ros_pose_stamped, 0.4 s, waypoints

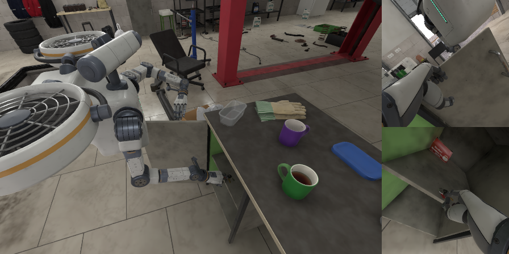R 417 -196 0, 18 -2 -98, 98 -9 18, 0, tips 32 78 95, 29 110 121, 5 40 64, -10 38 59, -22 38 55. L 286 152 269, -21 -45 -87, 37 79 -50, 50, tips 15 -14 124, 21 -79 125, 4 -79 125, -12 -80 122, -27 -82 109. Camera 166 -668 922, 17 72 -67, 96 -28 -5
right_pose: {position: {x: 0.4174, y: -0.1961, z: -0.0002}, orientation: {x: 0.734, y: 0.672, z: 0.061, w: 0.070}}
right_gripper: {position: 0.0000}
right_thumb: {thumb_x: 0.0323, thumb_y: 0.0784, thumb_z: 0.0948}
right_index: {index_x: 0.0288, index_y: 0.1101, index_z: 0.1212}
right_middle: {middle_x: 0.0053, middle_y: 0.0401, middle_z: 0.0639}
right_ring: {ring_x: -0.0101, ring_y: 0.0377, ring_z: 0.0590}
right_little: {little_x: -0.0220, little_y: 0.0377, little_z: 0.0548}
left_pose: {position: {x: 0.2862, y: 0.1520, z: 0.2689}, orientation: {x: -0.209, y: -0.943, z: 0.252, w: 0.054}}
left_gripper: {position: 0.0499}
left_thumb: {thumb_x: 0.0150, thumb_y: -0.0142, thumb_z: 0.1243}
left_index: {index_x: 0.0208, index_y: -0.0788, index_z: 0.1254}
left_middle: {middle_x: 0.0040, middle_y: -0.0795, middle_z: 0.1253}
left_ring: {ring_x: -0.0124, ring_y: -0.0802, ring_z: 0.1217}
left_little: {little_x: -0.0274, little_y: -0.0819, little_z: 0.1090}

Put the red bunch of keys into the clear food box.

right_pose: {position: {x: 0.4115, y: -0.1958, z: 0.0052}, orientation: {x: 0.733, y: 0.671, z: 0.074, w: 0.086}}
right_thumb: {thumb_x: 0.0322, thumb_y: 0.0784, thumb_z: 0.0949}
right_index: {index_x: 0.0279, index_y: 0.1009, index_z: 0.1240}
right_middle: {middle_x: 0.0053, middle_y: 0.0402, middle_z: 0.0638}
right_ring: {ring_x: -0.0104, ring_y: 0.0378, ring_z: 0.0593}
right_little: {little_x: -0.0217, little_y: 0.0374, little_z: 0.0552}
left_pose: {position: {x: 0.2864, y: 0.1519, z: 0.2688}, orientation: {x: -0.208, y: -0.943, z: 0.252, w: 0.054}}
left_gripper: {position: 0.0497}
left_thumb: {thumb_x: 0.0152, thumb_y: -0.0146, thumb_z: 0.1243}
left_index: {index_x: 0.0207, index_y: -0.0790, index_z: 0.1255}
left_middle: {middle_x: 0.0042, middle_y: -0.0799, middle_z: 0.1250}
left_ring: {ring_x: -0.0124, ring_y: -0.0801, ring_z: 0.1217}
left_little: {little_x: -0.0274, little_y: -0.0826, little_z: 0.1088}
